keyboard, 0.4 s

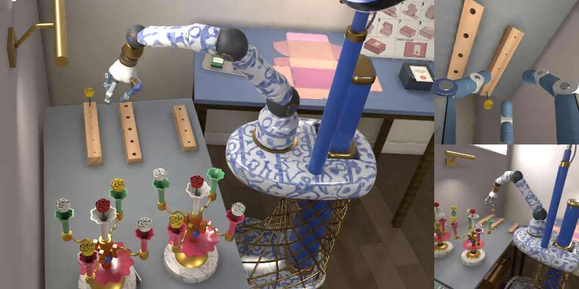R -235 1232 1544, -32 95 -4, -93 -32 -15, 51, tips 0 -33 147, 29 17 147, -29 17 146. Base. Camera 1489, 7 68 73, 100 -10 0

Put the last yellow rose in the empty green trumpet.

> a38 f28 w78 k1 e3 j1
